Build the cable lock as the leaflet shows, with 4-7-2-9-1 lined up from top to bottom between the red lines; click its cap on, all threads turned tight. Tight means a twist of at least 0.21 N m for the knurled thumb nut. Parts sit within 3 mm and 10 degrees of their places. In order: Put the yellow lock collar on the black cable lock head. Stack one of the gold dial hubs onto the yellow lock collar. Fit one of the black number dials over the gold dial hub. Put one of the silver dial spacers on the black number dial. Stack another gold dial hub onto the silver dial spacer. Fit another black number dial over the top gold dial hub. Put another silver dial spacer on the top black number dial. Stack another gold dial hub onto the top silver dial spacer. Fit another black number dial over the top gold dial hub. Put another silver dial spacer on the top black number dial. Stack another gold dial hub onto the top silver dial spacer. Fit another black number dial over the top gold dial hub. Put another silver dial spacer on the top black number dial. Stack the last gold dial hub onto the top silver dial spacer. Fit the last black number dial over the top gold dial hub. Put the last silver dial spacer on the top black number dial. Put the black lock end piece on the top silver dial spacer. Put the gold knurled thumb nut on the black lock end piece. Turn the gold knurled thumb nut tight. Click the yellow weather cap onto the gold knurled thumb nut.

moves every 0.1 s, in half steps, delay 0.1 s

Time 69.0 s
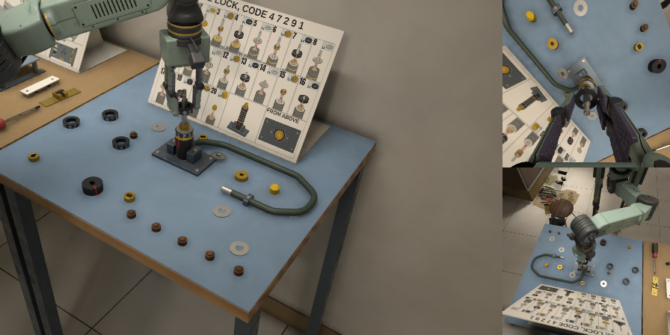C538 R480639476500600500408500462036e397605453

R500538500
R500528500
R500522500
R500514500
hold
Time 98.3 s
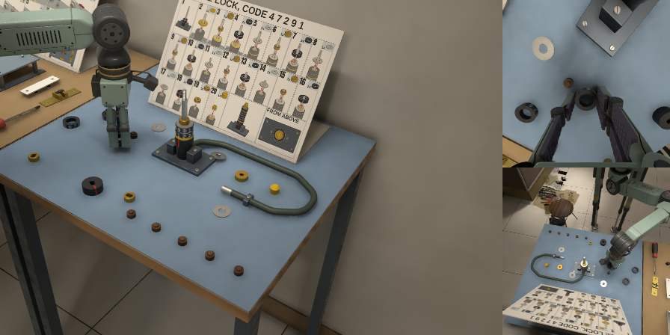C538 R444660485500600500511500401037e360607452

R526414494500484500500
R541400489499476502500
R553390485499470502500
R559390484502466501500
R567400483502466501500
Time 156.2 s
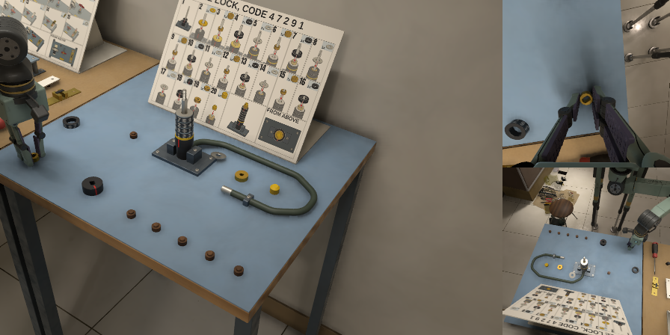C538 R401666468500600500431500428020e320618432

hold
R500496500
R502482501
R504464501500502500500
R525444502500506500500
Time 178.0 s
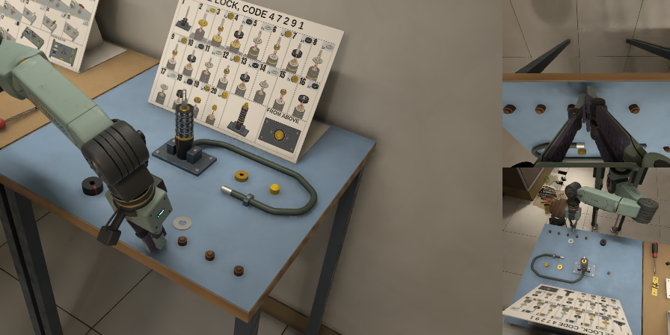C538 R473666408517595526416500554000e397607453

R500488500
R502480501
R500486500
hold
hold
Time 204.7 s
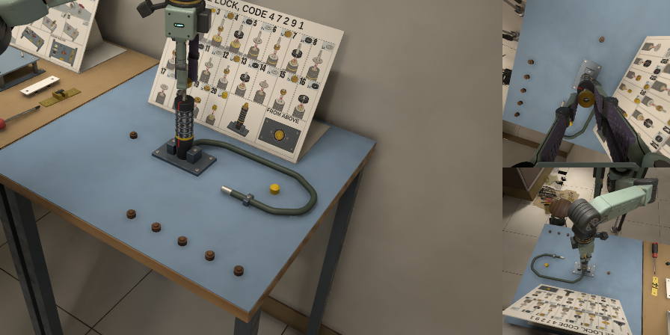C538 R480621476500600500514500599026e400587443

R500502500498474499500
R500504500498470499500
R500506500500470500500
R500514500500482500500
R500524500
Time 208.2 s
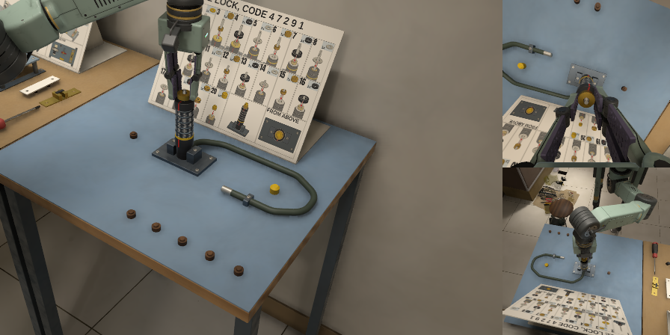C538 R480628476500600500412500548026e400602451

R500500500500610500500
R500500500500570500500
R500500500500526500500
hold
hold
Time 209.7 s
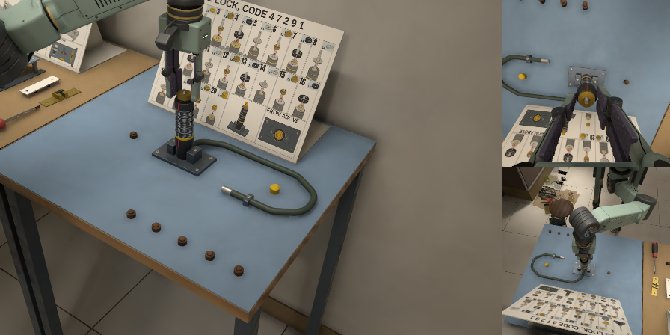C538 R480628476500600500402500521035e400601451

R500500500500380500500
R500500500500382500500
R499500502500382500500
R499500502500384500500
R500500500500382500500
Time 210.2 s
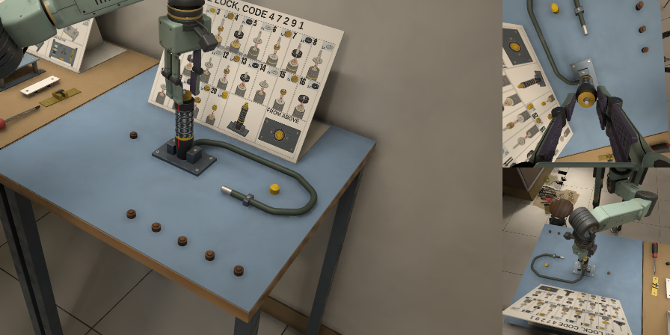C538 R480628476500600500439500421035e399598449

R500500500501382498500
R500500500500380500500
R500498500500384500500
R501500498500382500500
R500500500500382500500
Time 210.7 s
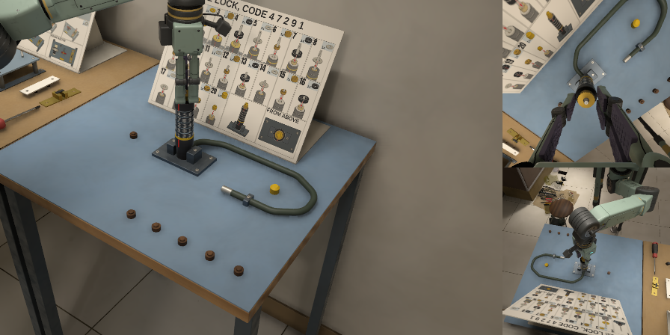C538 R480628476500600500544500410035e398593447

R500500500500380500500
R500498500500382500500e498492496
R500500500500382500500
R500502500500384500500e499504502
R500500500500384500500
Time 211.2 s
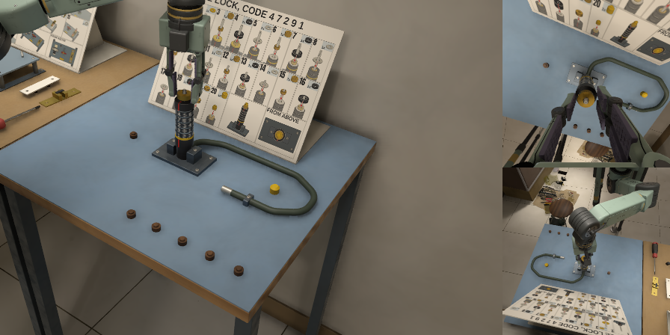C538 R480628476500600500600500501035e398591446

R500500500500380500500e500502500
R500498500500382500500e501506503
R500500500500382500500
R500500500500380500500
R500500500500382500500
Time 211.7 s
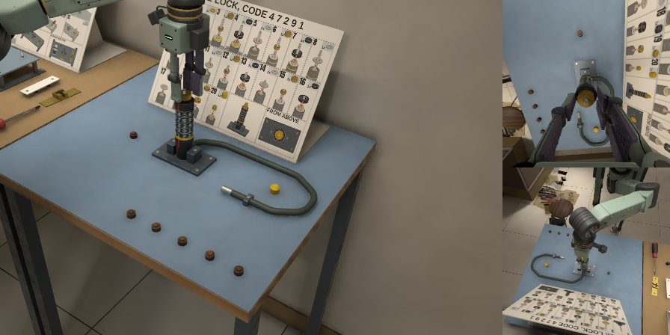C538 R480628476500600500543500591035e398589445

R500500500500390500500
R500500500500430500500
R500498500500476500500
R500500500
R500500500500500500500
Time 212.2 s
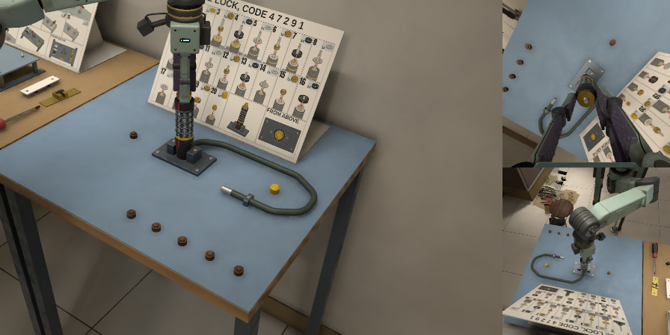C538 R480628476500600500490500600035e398587444

R500500500500500500487
hold
hold
hold
hold
hold
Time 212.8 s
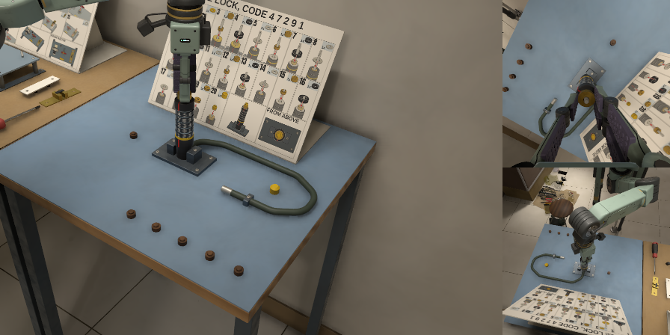C538 R480628476500600500491500600026e398587444

R500500500500508500494
R500500500500550500500
R500500500500594500500
R500500500500616500500
R500500500500620500500
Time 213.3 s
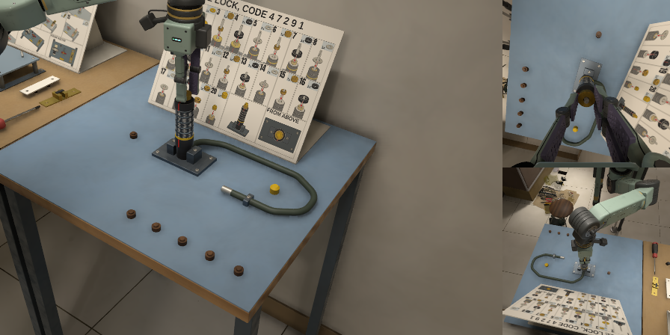C538 R480628476500600500548500588026e398590445

R500500500500618500500
R500500500500620500500
R502500501500618500500
R502500501500616500500
R502500501500618500500
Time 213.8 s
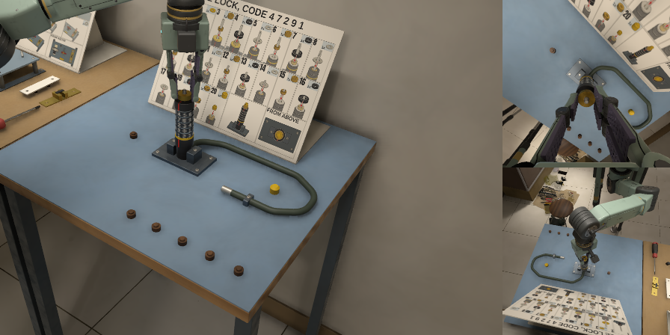C538 R480628476500600500600500496026e398595448

R502500501500618500500
R502500501500620500500
R502500501500618500500
R502500501500620500500
R502500501500620500500
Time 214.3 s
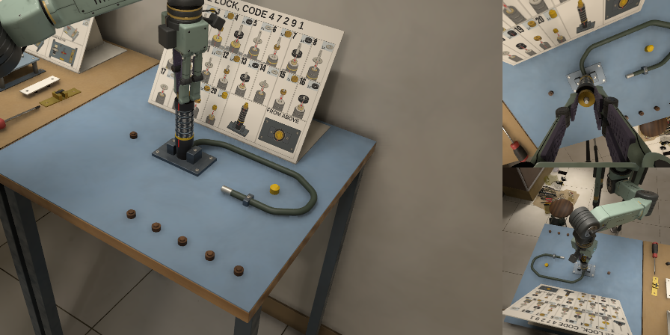C538 R480628476500600500539500408026e399599450

R502500501500618500500
R503500499500618500500
R501500498500620500500
R501500498500618500500
R501500498500620500500e498496499
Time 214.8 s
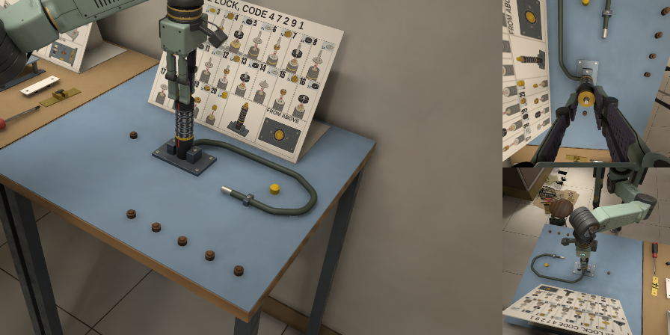C538 R480628476500600500434500425026e400602451

R500500500500618500500
R500500500500618500500
R500500500500618500500
R500500500500618500500e499492497
R500500500500618500500
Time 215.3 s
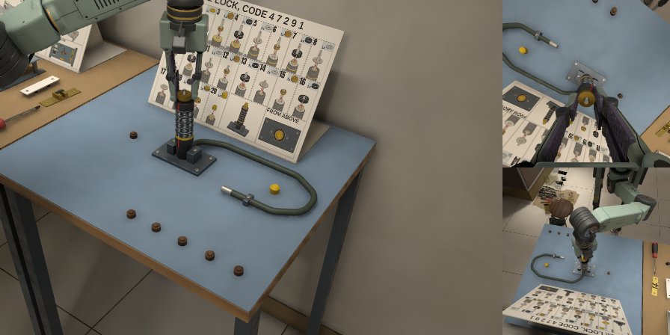C538 R480628476500600500404500527026e400602451

R500500500500616500500
R500500500500610500500
R500500500500568500500
R500500500500524500500
hold
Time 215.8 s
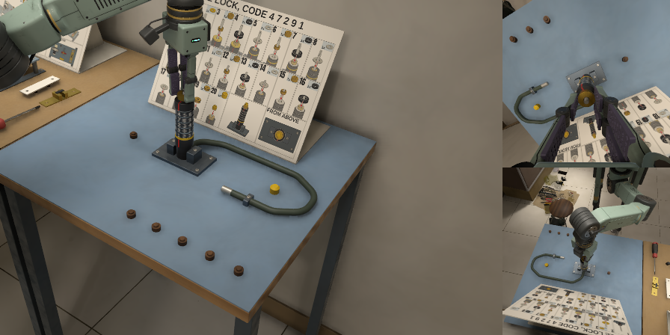C538 R480628476500600500448500585026e401603451

hold
R500500500500500500510
R500500500500500500509
hold
hold
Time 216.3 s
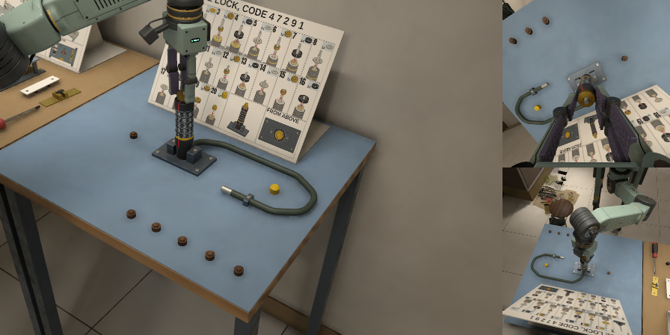C538 R480628476500600500448500585035e401603451

R500500500500492500500
R500500500500450500500
R500500500500406500500
R500500500500386500500
R500500500500382500500
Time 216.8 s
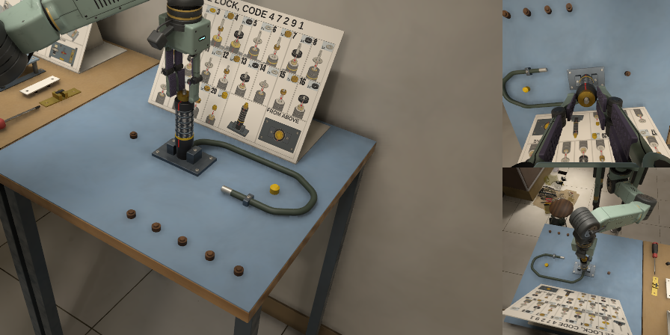C538 R480628476500600500409500542035e400601451

R500500500500382500500
R500500500500382500500
R500500500500382500500
R499500502500380500500
R500500500500382500500
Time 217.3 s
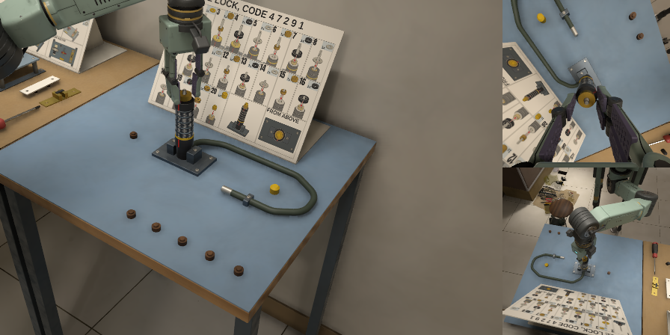C538 R480628476500600500423500436035e399598449

R500500500500382500500
R500498500500384500500
R499498502501382498500
R500500500501380498500
R500500500500384500500e493478488
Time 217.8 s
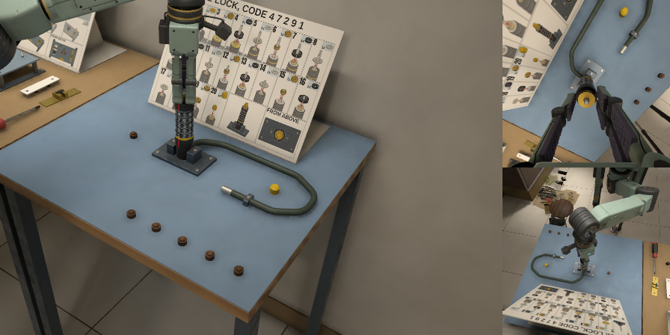C538 R480628476500600500523500403035e398593447

R501500498500382500500e498484492
R500500500500382500500e498498499
R500502500498382499500
R500500500500382500500e502502501
R500498500500382500500
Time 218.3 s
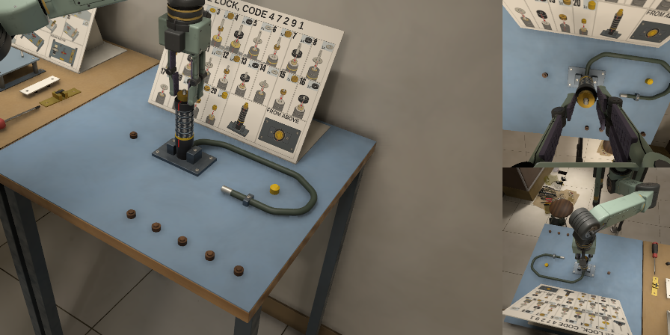C538 R480628476500600500598500479035e398591446

R500500500500382500500e498498499
R500500500500382500500e499504502
R501500498500382500500
R500500500500382500500e500502500
R500500500500382500500
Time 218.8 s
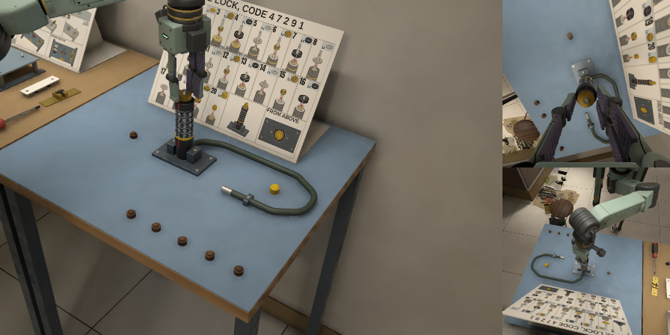C538 R480628476500600500562500579035e398591446

R500500500500380500500e499494497
R500500500500388500500
R500500500500430500500
R500500500500474500500
R500500500
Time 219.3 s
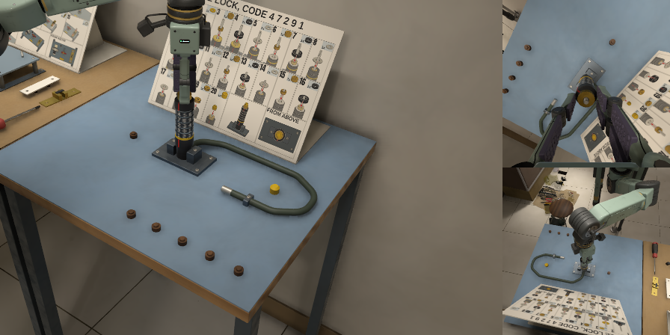C538 R480628476500600500490500600035e398589445

hold
R500500500500502500488
hold
R500500500500500500500
hold
R500500500500500500494
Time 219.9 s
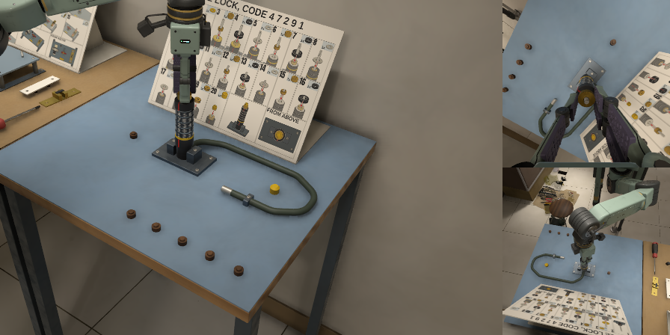C538 R480628476500600500491500600027e398589445

hold
R500500500500508500500
R500500500500550500500
R500500500500594500500
R500500500500612500500
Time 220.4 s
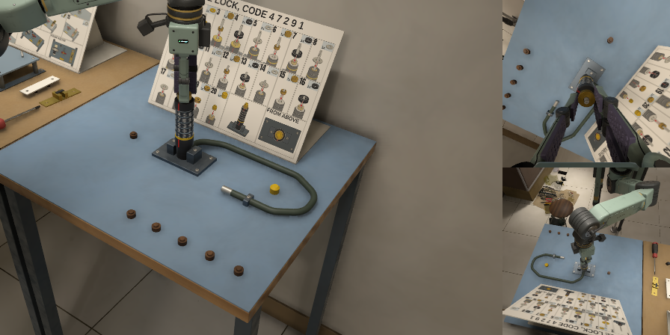C538 R480628476500600500516500599026e398591446

R499500502500618500500
R499500502500618500500
R502500501500618500500
R502500501500618500500
R502500501500618500500
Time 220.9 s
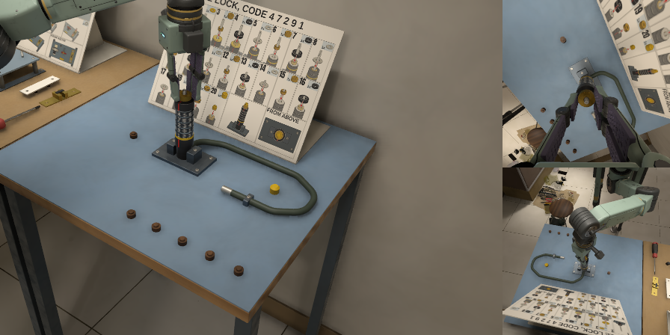C538 R480628476500600500596500528026e398596449

R502500501500618500500
R502500501500618500500
R502500501500616500500
R502500501500620500500
R502500501500618500500
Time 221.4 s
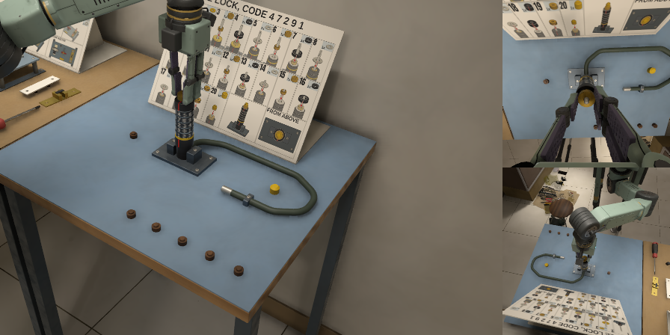C538 R479628476500600500568500427026e399600450

R502500501500620500500
R503500499500620500500
R503500499500618500500
R501500498500620500500e498496499
R501500498500618500500
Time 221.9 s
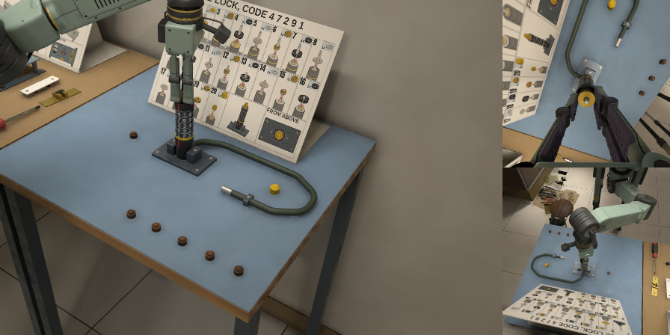C538 R480628476500600500463500407026e400601451

R501500498500618500500
R501500498500618500500
R501500498500618500500e499492497
R500500500500618500500
R500500500500620500500
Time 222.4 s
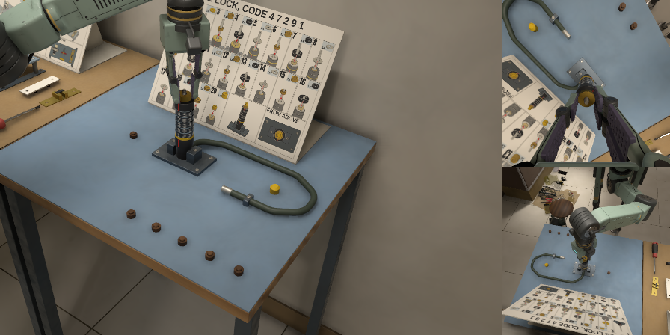C538 R480628476500600500400500493026e400602451

R500500500499620502500
R500500500499620502500
R500500500500610500500
R500500500500568500500
R500500500500524500500
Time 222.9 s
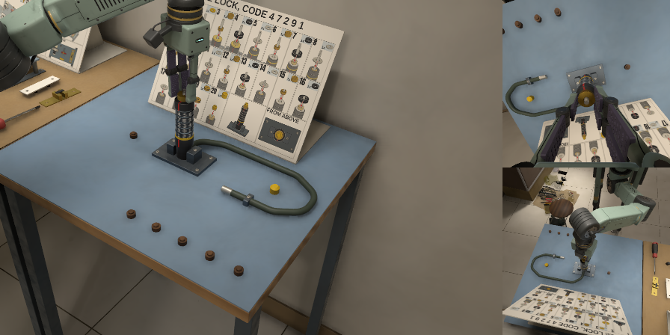C538 R480628476500600500444500583026e401604452

hold
hold
R500500500500500500510
R500500500500500500509
hold
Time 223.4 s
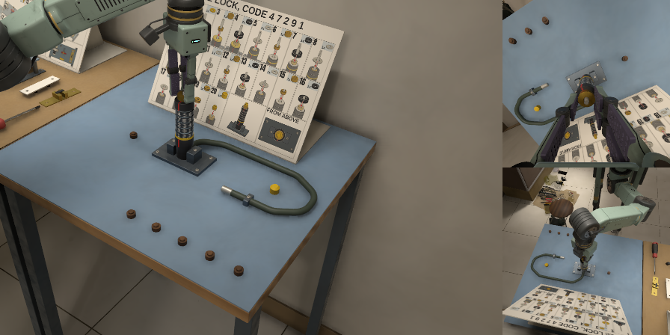C538 R480628476500600500448500585031e401604452

hold
R500500500500492500500
R500500500500450500500
R500500500500406500500
R500500500500384500500
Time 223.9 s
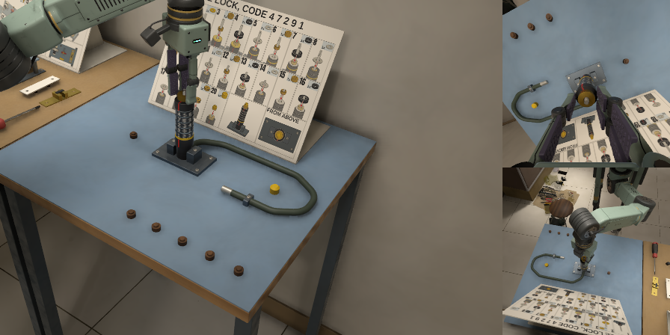C538 R480628476500600500428500569035e401603451

R500500500500382500500
R500500500500380500500
R500500500500380500500
R500498500500384500500
R500498500500382500500
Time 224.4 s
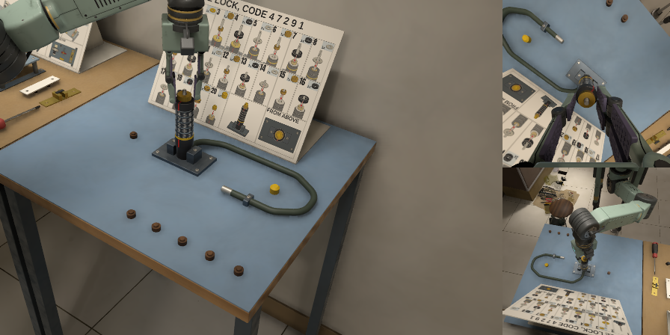C538 R480628476500600500406500465035e400600450

R499500502500382500500
R499500502500382500500
R500500500500382500500
R500500500500382500500
R500500500500382500500
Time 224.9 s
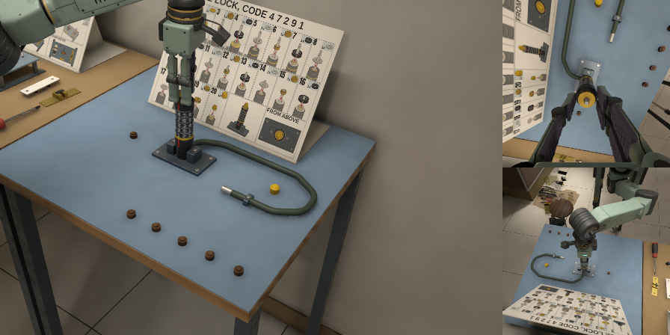C538 R480628476500600500490500401035e399596448

R500500500500380500500
R500500500500380500500
R500500500500382500500
R500500500500382500500e496488495
R500498500502382501500e499494497
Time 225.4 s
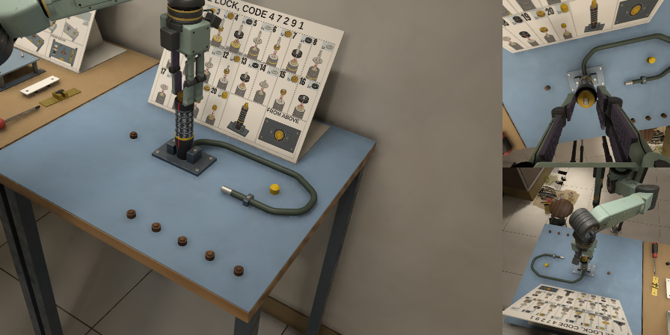C538 R480628476500600500585500448035e398591446

R500500500500382500500
R501500498500382500500e499504502
R498500499500384500500
R500502500500380500500e500502500
R500500500500380500500e502502501
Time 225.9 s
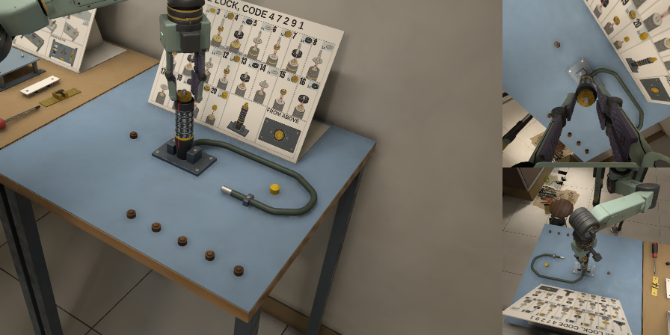C538 R480628476500600500584500555035e398591446

R501500498500384500500
R500500500500380500500
R500498500500390500500
R500498500500432500500
R500500500500474500500
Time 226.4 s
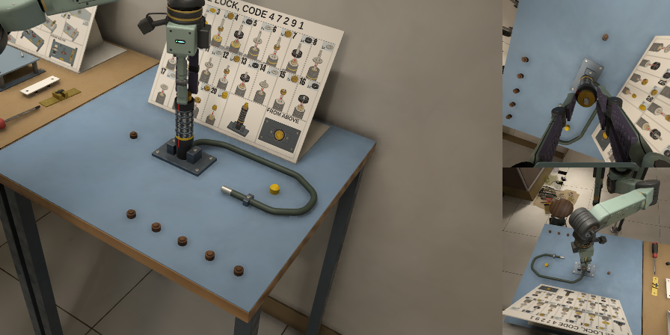C538 R480628476500600500495500600035e398588444

hold
hold
R500500500500502500488
hold
hold
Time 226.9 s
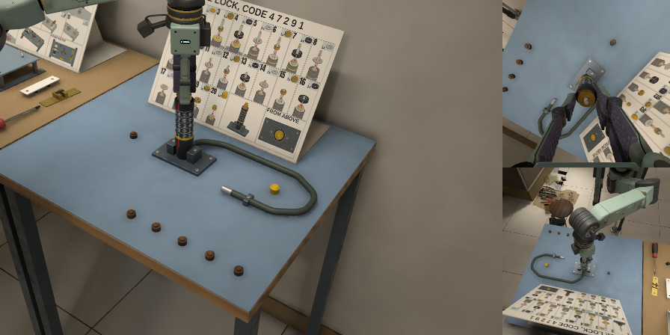C538 R480628476500600500491500600031e398587444

hold
R499500502500500500494
hold
R500500500500508500500
R500500500500550500500
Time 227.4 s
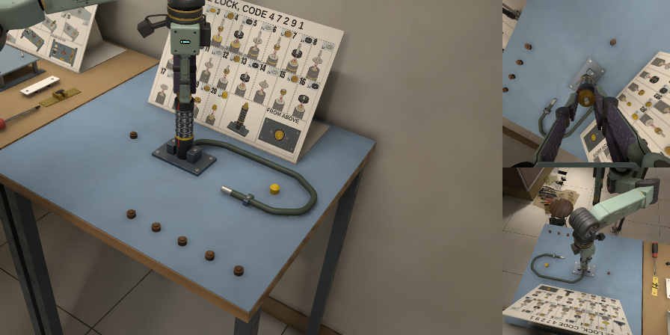C538 R480628476500600500493500600026e398588444

R500500500500594500500
R499500502500612500500
R499500502500616500500
R499500502500618500500
R502500501500620500500
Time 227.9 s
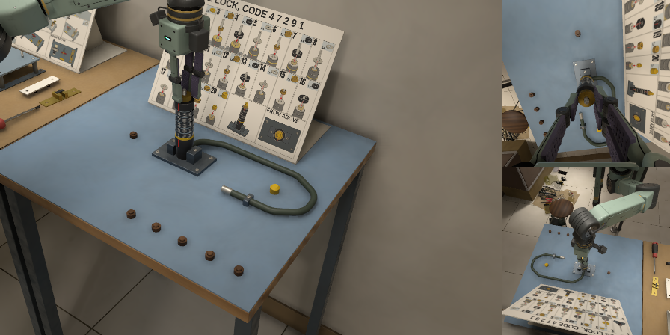C538 R480628476500600500581500559026e398592447

R502500501500620500500
R502500501500618500500
R502500501500616500500
R502500501500620500500
R502500501500620500500
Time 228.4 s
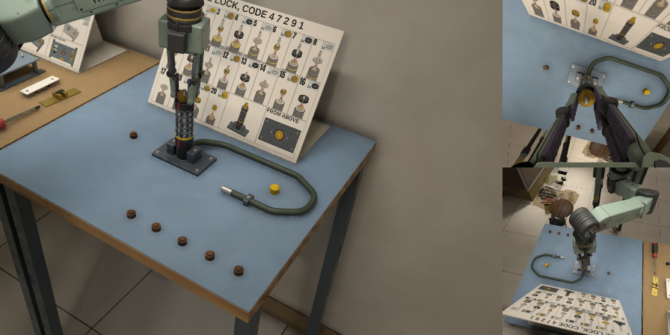C538 R479628476500600500588500452026e399597449

R502500501500616500500
R502500501500618500500
R502500501500620500500
R503500499500616500500
R503500499500620500500
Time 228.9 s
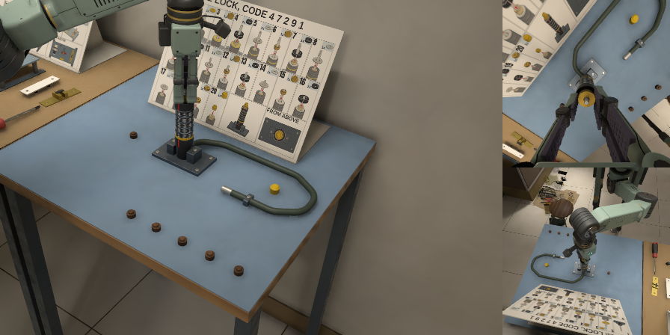C538 R480628476500600500495500400026e400601451

R503500499500618500500
R501500498498620499500e498498499
R501500498498620499500
R501500498500616500500
R501500498500620500500
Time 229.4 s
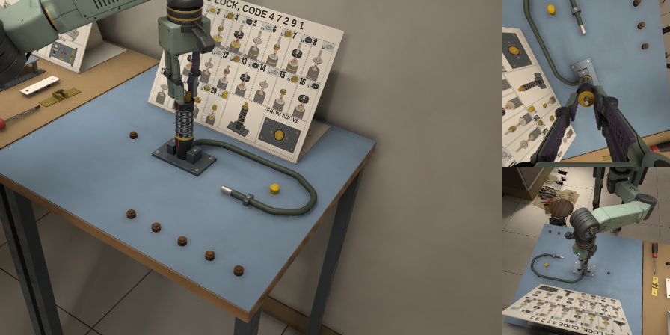C538 R480629476500600500408500460026e400602451

R501500498500620500500e497492498
R501500498500616500500
R500500500500618500500
R500500500500622500500
R500500500500610500500
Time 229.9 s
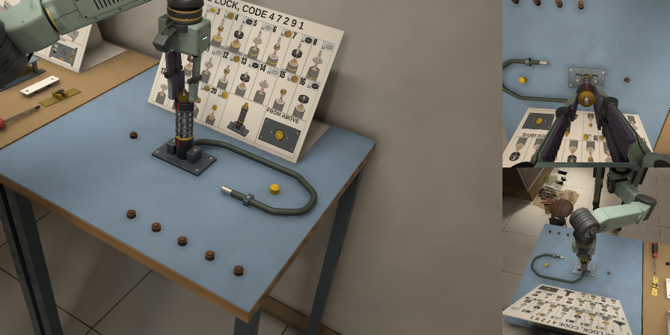C538 R480629476500600500425500566026e400603451

R500500500500568500500
hold
R500500500500504500500
hold
hold
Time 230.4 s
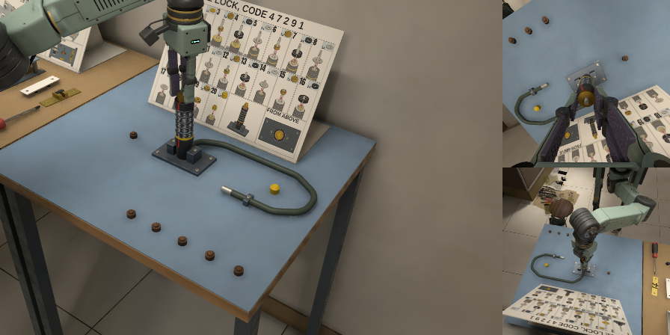C538 R480629476500600500448500585026e401604452

R500500500500500500510
R500500500500500500509
hold
hold
R500500500500492500500
R500500500500450500500
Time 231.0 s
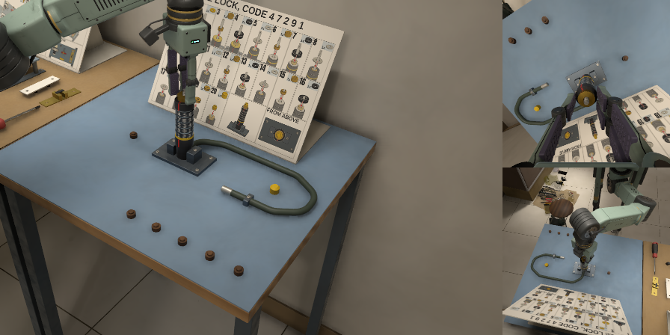C538 R480629476500600500447500585035e401604452

R500500500500404500500
R500500500500386500500
R500500500500384500500
R500500500500382500500
R499500502500382500500
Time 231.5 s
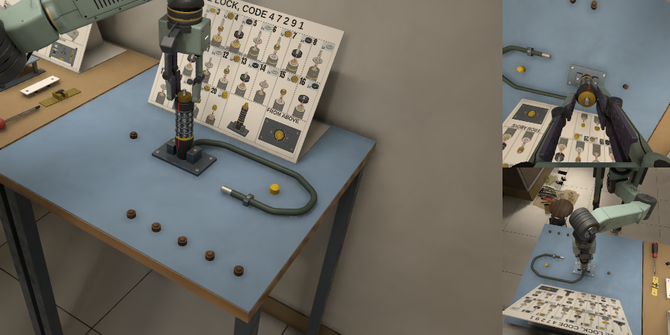C538 R480629476500600500400500510035e400601451

R499500502500382500500
R500500500500380500500
R500500500500380500500
R500498500500384500500
R500500500500380500500
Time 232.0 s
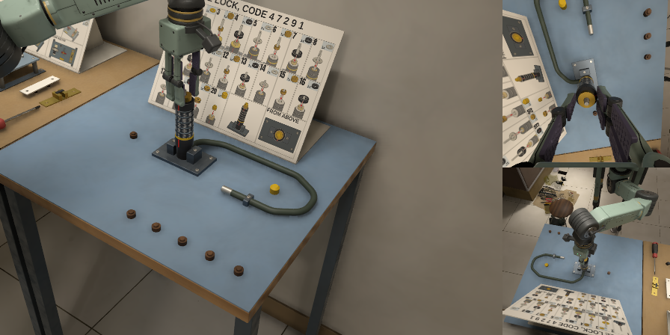C538 R480629476500600500448500415035e399597449

R500500500501382498500
R500500500501382498500
R498500499500382500500
R500500500500380500500
R500500500500380500500
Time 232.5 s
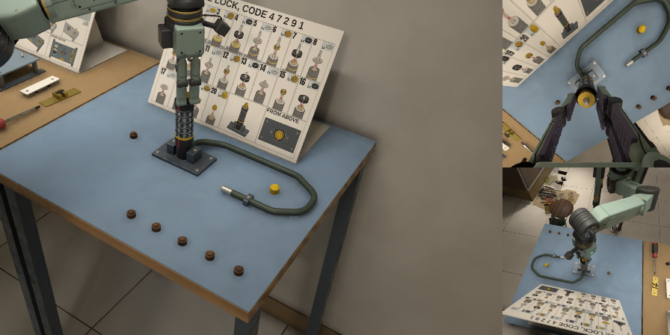C538 R480629476500600500555500416035e398592447

R500498500500384500500e499496497
R500498500500384500500
R501500498500382500500e499504502
R501500498500382500500
R500502500500384500500e498500499
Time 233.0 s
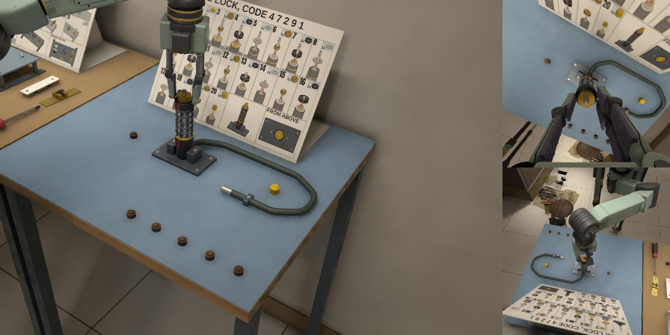C538 R480629476500600500599500512035e398591446

R500500500500380500500e499504502
R500500500500382500500
R500500500500384500500
R500500500500380500500
R500500500500390500500
